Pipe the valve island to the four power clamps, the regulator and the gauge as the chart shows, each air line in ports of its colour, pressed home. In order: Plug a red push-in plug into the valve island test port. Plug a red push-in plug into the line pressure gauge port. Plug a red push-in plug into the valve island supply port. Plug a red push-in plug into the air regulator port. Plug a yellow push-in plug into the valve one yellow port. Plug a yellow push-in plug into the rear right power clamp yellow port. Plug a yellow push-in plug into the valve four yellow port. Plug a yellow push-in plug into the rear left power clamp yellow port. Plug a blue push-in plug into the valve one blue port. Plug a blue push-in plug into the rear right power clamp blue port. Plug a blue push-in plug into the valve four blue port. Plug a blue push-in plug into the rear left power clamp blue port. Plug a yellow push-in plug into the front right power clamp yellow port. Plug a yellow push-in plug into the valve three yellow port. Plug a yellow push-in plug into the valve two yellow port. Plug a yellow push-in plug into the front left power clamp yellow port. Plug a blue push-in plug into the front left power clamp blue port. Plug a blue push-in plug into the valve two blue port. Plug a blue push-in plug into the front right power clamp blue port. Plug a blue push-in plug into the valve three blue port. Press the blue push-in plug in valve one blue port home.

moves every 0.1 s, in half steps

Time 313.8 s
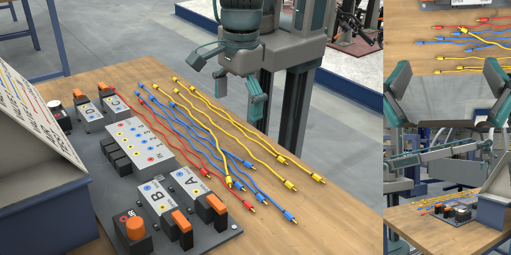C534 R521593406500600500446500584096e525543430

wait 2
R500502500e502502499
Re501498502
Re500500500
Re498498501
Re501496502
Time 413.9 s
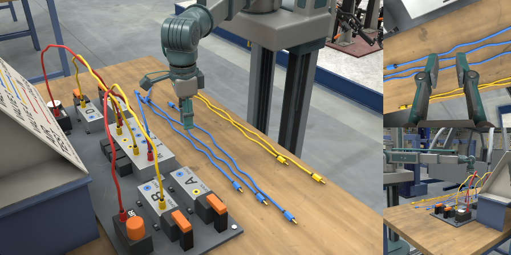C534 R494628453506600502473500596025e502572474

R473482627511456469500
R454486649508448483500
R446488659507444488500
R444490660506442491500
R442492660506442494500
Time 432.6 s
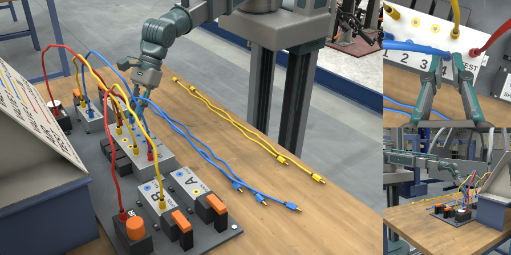C534 R458633468467584457421500561013e490584513

R498512501
R498518501
R500520500
R500522500
R500524500
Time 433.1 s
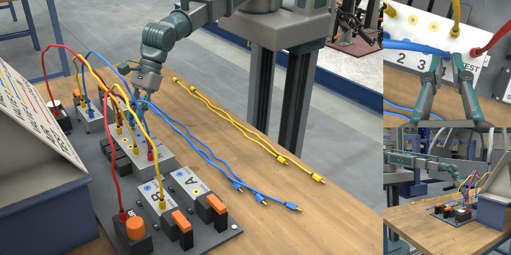C534 R458636468467584457421500561013e490586513

R500528500
R500530500
R500524500
hold
R499506498
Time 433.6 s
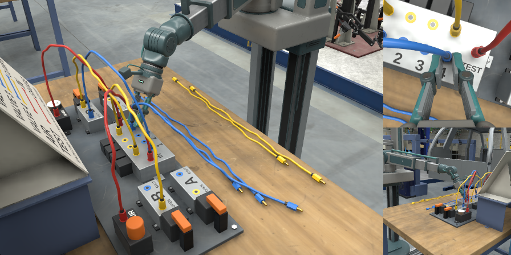C534 R458639468466583456421500561013e490589514

R500500500
R500498500
hold
hold
hold
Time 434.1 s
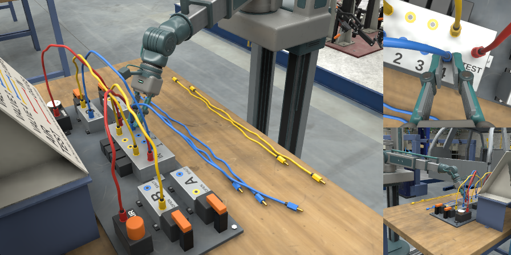C534 R458639468467584457421500561013e490589513

hold
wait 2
R501496502
hold
hold
R501498502500500500510
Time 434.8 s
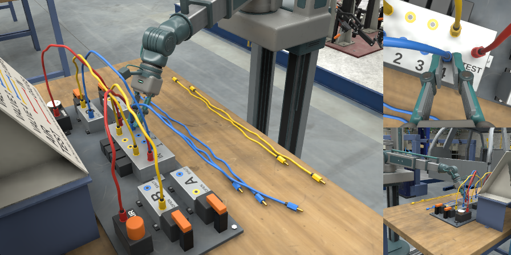C534 R458639468467584458421500561013e490589513

R501498502500500500506
hold
hold
R505494508502500499500
R517484522504500495500
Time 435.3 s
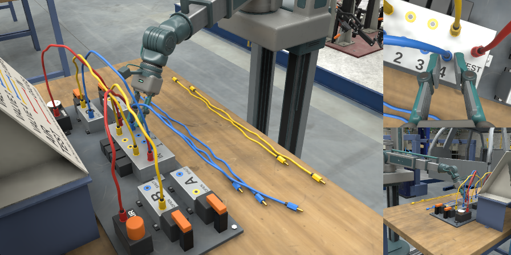C534 R458639469467584458421500561020e490588514

R531472540511500491500
R541466552522500483500
R543464555533500474505
R541468552545500466500
R536470548549500461500
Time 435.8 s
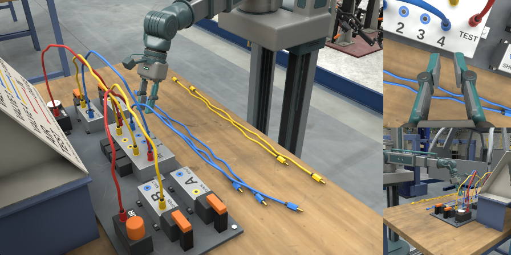C534 R465632478478594472421500561021e491579515

R535472546554500458500
R541472533554504458500
R554474513549514458500
R572476475541528464500
R592482433529544471500
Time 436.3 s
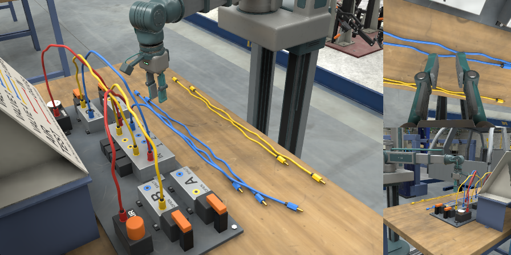C534 R473628484503600503423501564025e485571501

R605486401520554480500
R612490382513562484500
R612490375509564485500
R613492374507566486500
R612494372505566485500
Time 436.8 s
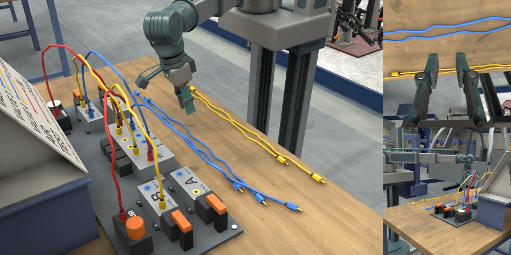C534 R496625461521597510458500591025e495570478

R613498374505566485500
R613504374502566484500
R612512375500568486500
R610520376497568485500
R608530377497568485500
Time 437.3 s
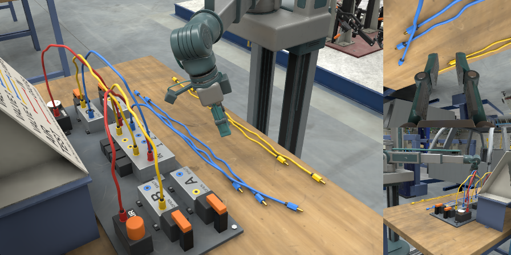C534 R519626436533595499503499600025e508572460

R608540380495566484500
R606548381495566484500
R602552386494562487500
R596552395493554490500
R575540418495540492500
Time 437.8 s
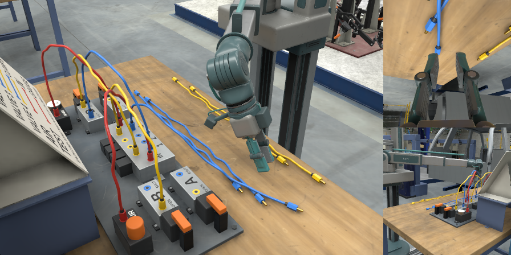C534 R538634415537591483543499591025e525582447

R545526449
hold
R505504492497504499500
hold
hold
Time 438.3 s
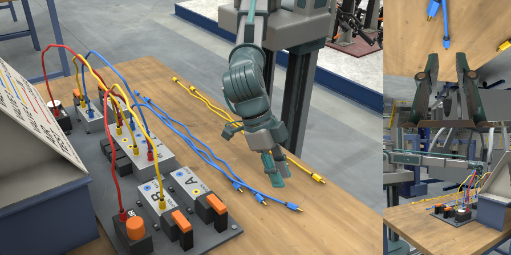C534 R546638406537590476555500584025e530586444

R505510497492502488497
R512522492484502475500
R517534489473504463500
R519540485469504456500
R522544483466506451500
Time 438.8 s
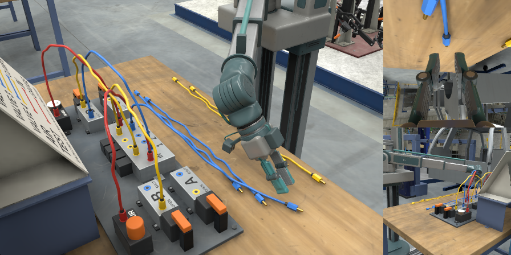C534 R548642405548581468556500583022e525595448

R521546484464506449500
R516548487469506456500
R509546492476504468500
R502536496485502481500
R502524499492500491478
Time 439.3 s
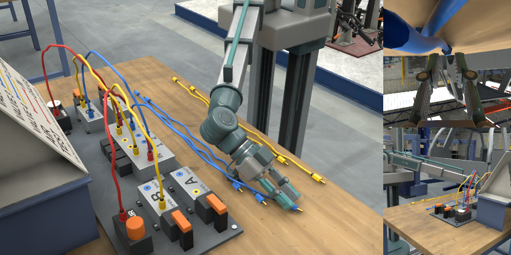C534 R552652402568554451559500581022e519615454

hold
hold
hold
hold
R500500500
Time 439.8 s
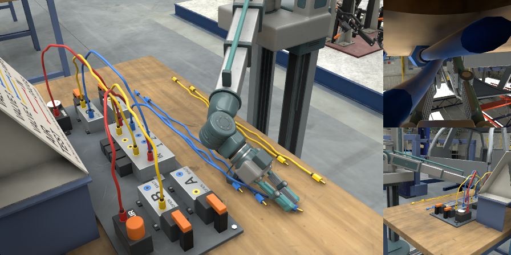C534 R552653402569552450558500581013e519618454

hold
hold
R490474499504500507500
R479446501508500512500
R459414503517498522500
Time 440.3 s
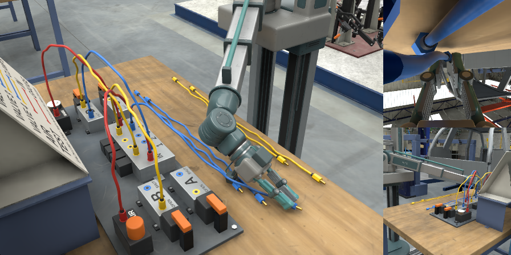C534 R551650402568555451558501581013e518613453

R444402505522494531500
R433406508526486540500
R428420511528478544500
R429438515528470546500
R431452519526466547500
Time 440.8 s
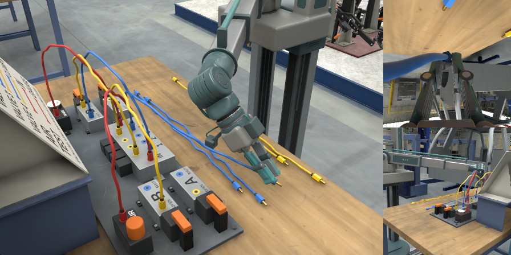C534 R540634404556575466551501586013e514587446

R434464519523462550500
R437468520521462551500
R439472520518462550500
R440472522517460551500
R439474523512460552500
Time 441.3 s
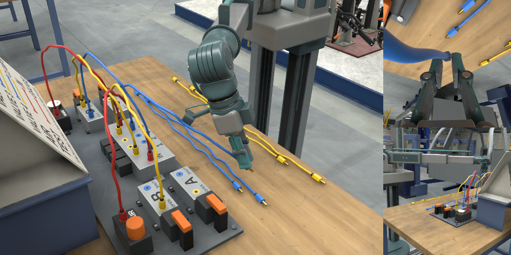C534 R525626408529595492525501597013e515572437

R439474523511460553500
R433480522506462553500
R425486518504462554500
R408496510501466557500
R393506501499468558500
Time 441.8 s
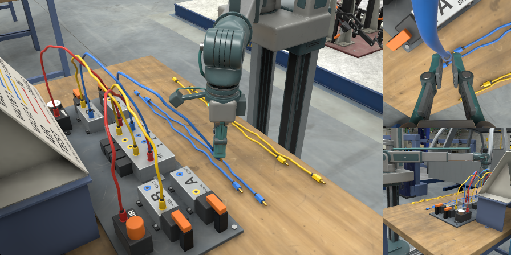C534 R511622412493600499498501600013e520566437

R379520490496474555500
R372530483494478554500
R370536477494482549500
R374542475492484546500
R392544477493488538500
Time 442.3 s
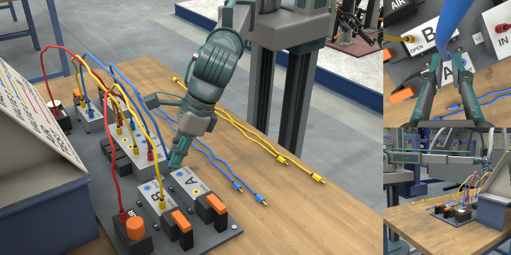C534 R486627409459591492482500598013e515576437

R417548482494492528500
R452536488496496517500
hold
hold
hold
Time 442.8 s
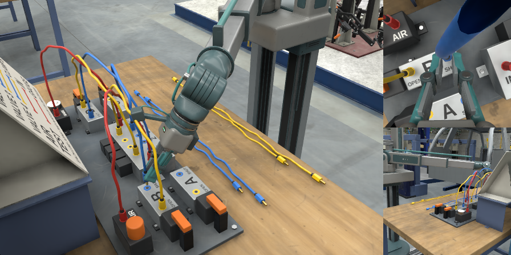C534 R475633406448585489479500598013e511584437

hold
hold
hold
R500502500
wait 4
R500506500
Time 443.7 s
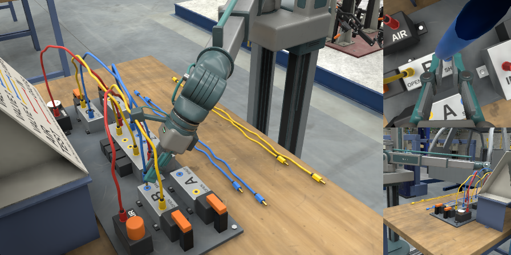C534 R475634406448585489479500598013e511584437

R498512501
R498516501
R498518501
R500522500
R500524500
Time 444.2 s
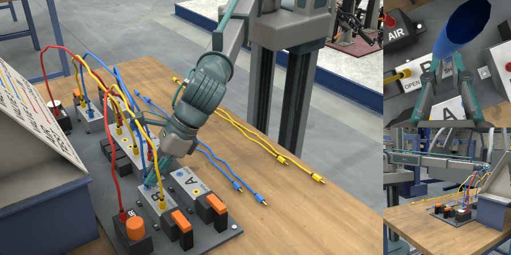C534 R475637406448584488479500598013e511587437

R500528500
R500530500
R500524500
hold
R499512498
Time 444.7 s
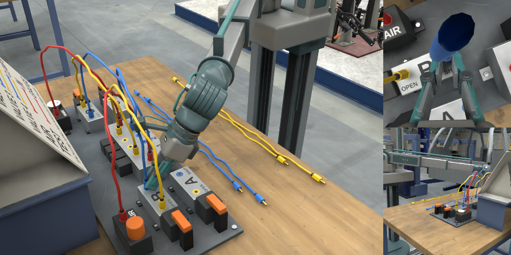C534 R475640406447584488479501598013e512590437

R497498499
R497496499
hold
hold
R500496500498498501510
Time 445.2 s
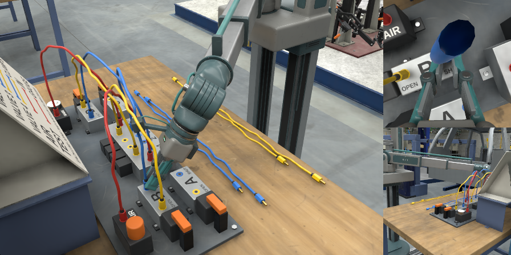C534 R475639406448585489479500598013e511589437

R500498500499498503507
hold
hold
R503498501500500500500
R519488504499500496500
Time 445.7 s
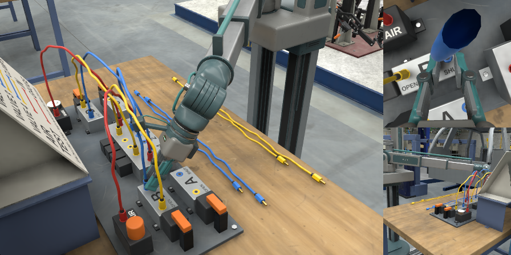C534 R475639406448584488478500598020e511589437

R543478510502500492500
R570470516504500481500
R592466521508500468505
R611466523510500453500
R619468525512500442500
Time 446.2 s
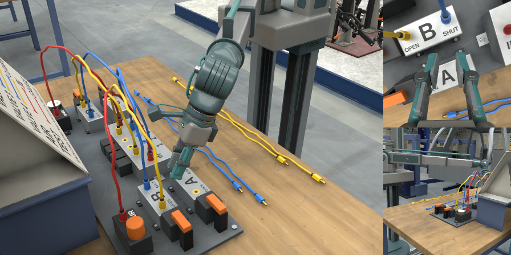C534 R491633410464593492478500598025e517581439

R625472526515500435500
R625472531516498432500
R613474546517492434500
R594476568518482436500
R551480600517466446500
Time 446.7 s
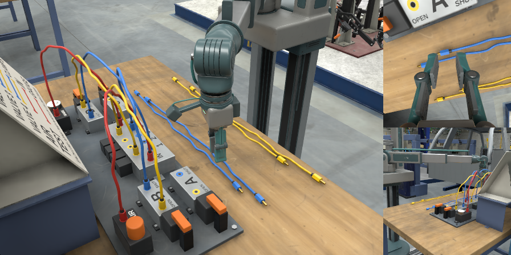C534 R514628419508600502473500596025e516572441

R513486630515452457500
R485490649514444467500
R469492658514438474500
R466492663513436480500
R463492667510434489500
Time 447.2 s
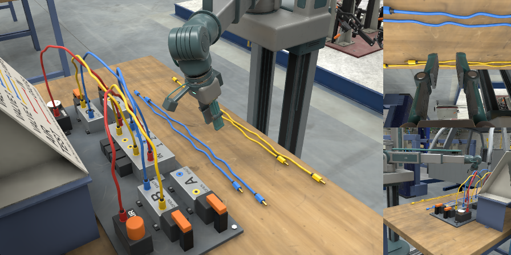C534 R510626449524595519437500578025e506572460

R464492669505434497500
R465492670501432502500
R465496670499432503500
R464500672503432501500
R464504669506432498500
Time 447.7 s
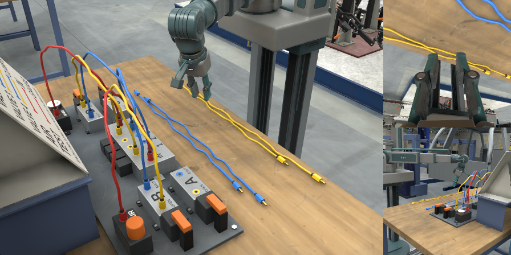C534 R503625483513595528409500541025e506571488

R463510667512432497500
R466516663518432498500
R467522658523434499500
R469528654527436501500
R470532648530438502500
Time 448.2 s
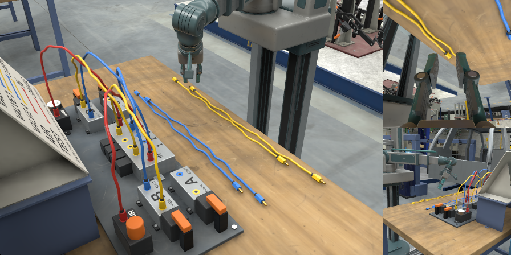C534 R496629516498590543400500496025e508576512

R470536641537440505500
R474538632542442509500
R478538620545448514500
R480536609547452517500
R480532601547460522500
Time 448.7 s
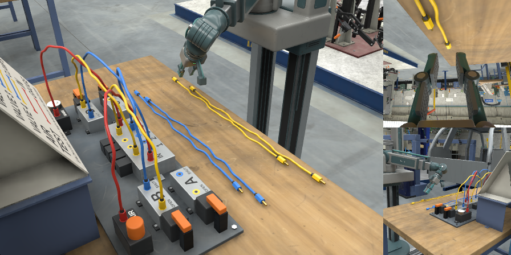C534 R491636541473574561409500460025e517589527

R482530590546466523500
R488520563534478519500
R493512533
hold
R499502503
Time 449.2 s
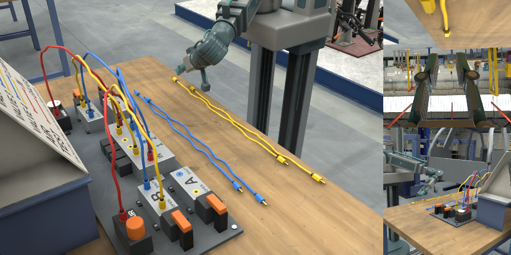C534 R490639551458559569414500449025e523600534

hold
hold
R490514518507500503496
R478530536514500507500
R466548558515500509500
R460556567512502507500
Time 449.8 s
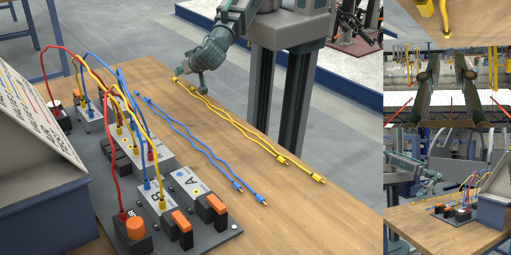C534 R487643556457554572414500449021e522605536

R466558558
R477552541499500498500
R487540520496500498500
R494524509
hold
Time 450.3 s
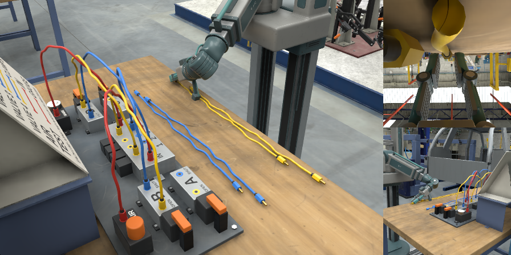C534 R482653564457552573414500449021e518613542

R500504500
hold
R500500500500500500479
R500500500
hold
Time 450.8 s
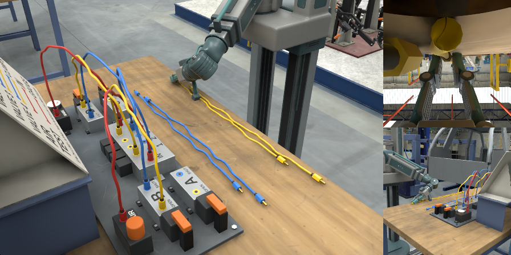C534 R482653564457553573414500449015e518614542

hold
hold
hold
hold
hold
R496478493504500502500
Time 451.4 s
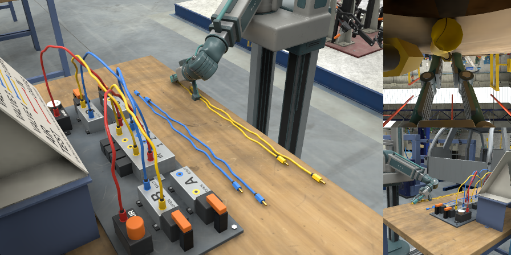C534 R482653564457553573414500449013e518614542

R489452486
R477422472495502496500
R466404462481506489500
R460410457465516482500
R460426457455526479500
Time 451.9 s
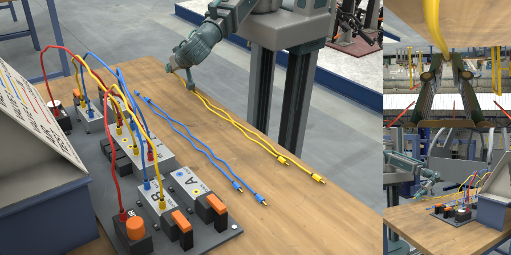C534 R477639559462560570412500452013e512599539

R464448456454536480500
R466462455456542483500
R469472453458548487500
R470478450460552490500
R472482449462556493500
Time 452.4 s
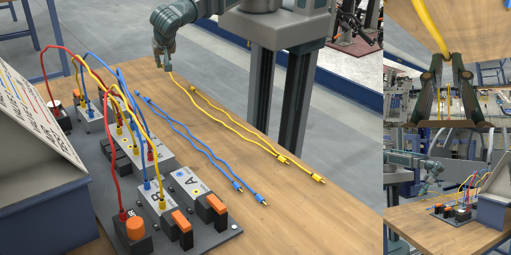C534 R471631549489583555402500480013e493582537

R473482451465556497500
R473482451464556500500
R473482451463556502500
R474482450464558507500
R477484450465558508500
